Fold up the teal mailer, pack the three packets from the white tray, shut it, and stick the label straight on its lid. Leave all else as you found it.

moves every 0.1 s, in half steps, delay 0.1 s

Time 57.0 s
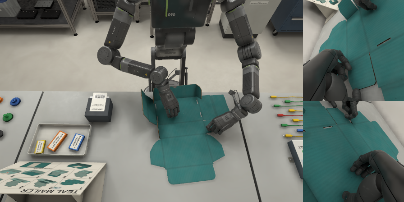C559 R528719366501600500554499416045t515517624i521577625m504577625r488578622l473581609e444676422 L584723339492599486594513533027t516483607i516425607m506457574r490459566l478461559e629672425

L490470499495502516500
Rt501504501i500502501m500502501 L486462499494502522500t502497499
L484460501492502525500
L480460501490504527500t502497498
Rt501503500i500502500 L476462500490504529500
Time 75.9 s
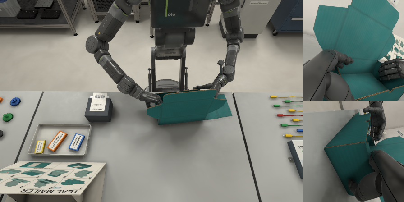C559 R508716360526579444596486525003t515543621i520561624m503560625r488561622l472563609e426673438 L561704378409538485496530595096t515516621i520396625m504392624r488393620l472397603e630691481

R498502498500500496500 Lr499495499l500495497
Lr499496499
hold
hold
Lr499501501
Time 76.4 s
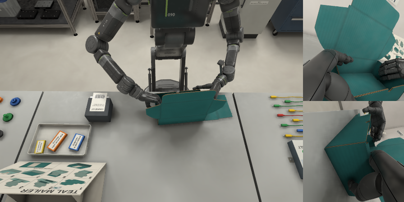C559 R508716359526579445596486525003t515542621i520561624m502560625r488560622l472562609e426673438 L561704378409538485497530595096t515515621i521395624m504390623r488387619l472392600e630691481

hold
R502504498500500498500t503518492i501492497m502485492r500495498 Lr499502501
R504508498500502500500t502514495i501494498m502486493l501499500
R506512500498504502500t502511497i501496499m502487494 Lr499502500
R506516500498506502500t502509497i500498499m502488494r501496498
R508520499500506502500t502508497 L500504498r499502500
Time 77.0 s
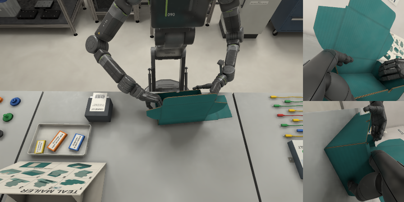C559 R508716360523579443597487522004t515541622i521560624m503559625r487560622l473562609e426673438 L561703378409538485497530595096t515515621i521395624m504390623r487389619l472392600e630691481

R508524499500504502500t502508498i499500500m502489495r500497499e504504500 L500510498
R508524499500504504500i500501501m502490496r500498499 L500512498
R506524500t503513495i500498499m501496499 Lr499502501
Ri500498499
Rt503513495 Lr497503502
